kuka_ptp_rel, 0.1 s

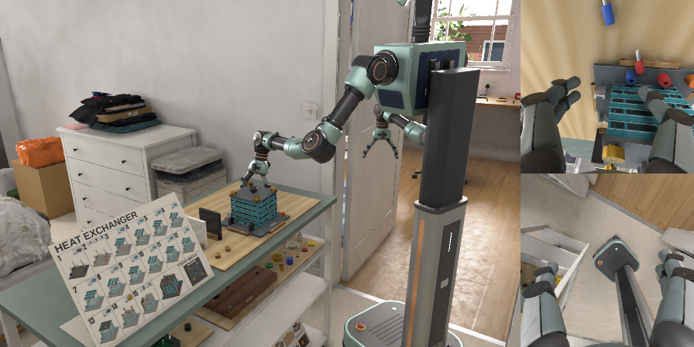R joints -4 -7 114 -7 -109 127, 385 -209 127, -1 0 -100, -64 -77 0, 126, tips 0 -80 143, 12 78 144, -12 79 144. L joints 2 37 86 23 -87 19, 425 517 90, 1 24 -97, -94 -34 -9, 83, tips 0 54 146, 12 -45 147, -12 -47 147. Torso joints 917. Base. Camera -981 1359 759, 80 -50 -33, -54 -84 -3

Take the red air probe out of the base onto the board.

L: PTP_REL {A1 0.11, A2 -0.10, A3 -0.16, A4 0.60, A5 -0.68, A6 -0.25}
L: GRIP(65.8)
L: SET_thumb({thumb_x 0.0, thumb_y -3.1, thumb_z -0.1})
L: SET_index({index_x 0.0, index_y 3.9, index_z -0.1})
L: SET_middle({middle_x 0.0, middle_y 4.3, middle_z -0.1})
